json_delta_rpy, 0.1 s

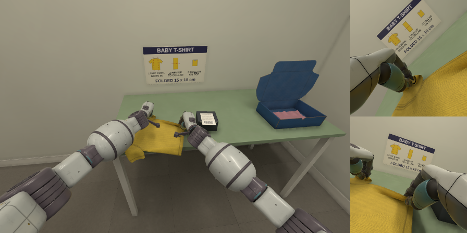R 953 -110 818, 61 24 -76, 79 -20 57, 0, tips 18 50 153, 29 63 155, 6 63 154. L 1078 92 815, 59 7 -80, -80 21 -57, 0, tips 21 -55 152, 31 -68 156, 5 -60 155. Base. Head -5 35. Camera 232 -8 1381, 82 -7 -57, -9 -100 0

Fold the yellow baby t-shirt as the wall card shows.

{"right": {"position": {"x": -1.0, "y": -0.8, "z": 0.0}}, "left": {"position": {"x": -2.0, "y": 1.1, "z": 3.0}}}
